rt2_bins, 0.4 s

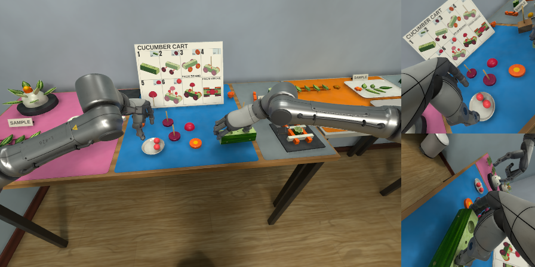R 615 -173 67, 40 3 -92, -8 100 0, 89, tips 10 -1 134, 25 104 136, 7 104 135, -11 100 132. L 604 132 131, 0 -7 -100, -97 25 -1, 39, tips 12 -12 134, 16 -89 136, 7 -47 80, -11 -43 71. Base. Camera 137 -8 555, 71 -7 -70, -9 -100 0

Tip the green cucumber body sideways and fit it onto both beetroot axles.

0 146 156 136 149 172 99 73 128 129 128 128 128 128 128 128 128 128 128 128 128 128 128 128 128 128 158 128 128 128 128 128 128 128 128 128 128 128 128 128 128 128
